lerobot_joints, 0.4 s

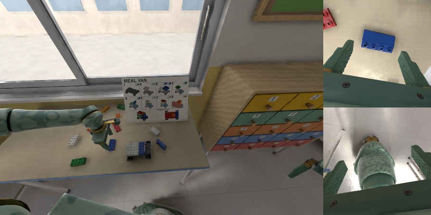R joints 107 97 -107 126 -127 110 -136, 295 -440 202, -16 1 -99, -76 -64 12, 110. L joints 79 72 -104 113 -131 74 -44, 382 360 60, 0 -1 -100, -94 -33 0, 77. Torso joints 298. Base. Camera 161 17 614, 68 14 -72, 20 -98 0
{"right_j1.pos": 106.8, "right_j2.pos": 97.5, "right_j3.pos": -107.4, "right_j4.pos": 125.9, "right_j5.pos": -127.5, "right_j6.pos": 110.3, "right_j7.pos": -136.5, "right_grip.pos": 100, "left_j1.pos": 78.7, "left_j2.pos": 71.8, "left_j3.pos": -103.6, "left_j4.pos": 113.4, "left_j5.pos": -130.6, "left_j6.pos": 73.6, "left_j7.pos": -44.1, "left_grip.pos": 70, "t1.pos": 297.6, "forward.pos": 0.0, "left.pos": 0.0, "turn_left.pos": 0.0}

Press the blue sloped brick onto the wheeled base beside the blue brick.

{"right_j1.pos": 106.9, "right_j2.pos": 97.5, "right_j3.pos": -107.2, "right_j4.pos": 126.0, "right_j5.pos": -127.5, "right_j6.pos": 110.6, "right_j7.pos": -136.6, "right_grip.pos": 100, "left_j1.pos": 79.2, "left_j2.pos": 71.1, "left_j3.pos": -105.6, "left_j4.pos": 112.4, "left_j5.pos": -130.7, "left_j6.pos": 71.7, "left_j7.pos": -43.0, "left_grip.pos": 70, "t1.pos": 296.6, "forward.pos": -0.1, "left.pos": -0.1, "turn_left.pos": 0.0}
